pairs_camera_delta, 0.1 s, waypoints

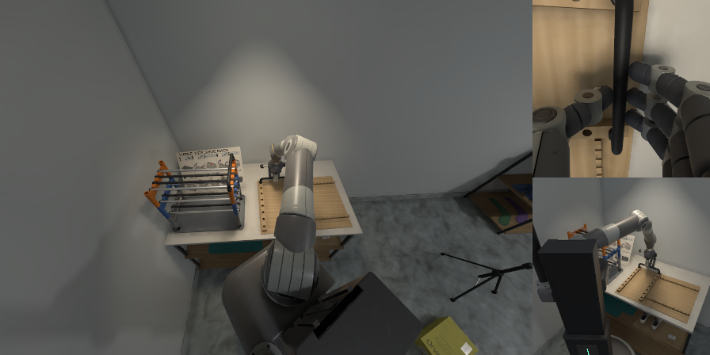R 59 -4 1272, -1 56 83, -8 -83 56, 13, tips 0 -20 176, 30 16 178, 0 16 178, -30 16 178. Base. Head -35 50. Camera 1061, 0 -64 -77

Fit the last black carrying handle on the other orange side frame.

position x=+0 y=-13 z=-16 rotation rx=+0.2 ry=-0.3 rz=-0.4 grip=-13 thumb thumb_x=+0 thumb_y=+15 thumb_z=-6 index index_x=+0 index_y=-6 index_z=-2 middle middle_x=+0 middle_y=-7 middle_z=-2 ring ring_x=+0 ring_y=-7 ring_z=-2 | base forward=+0 left=+0 turn_left=+0.0 | head pan=+0.5 tilt=+0.1
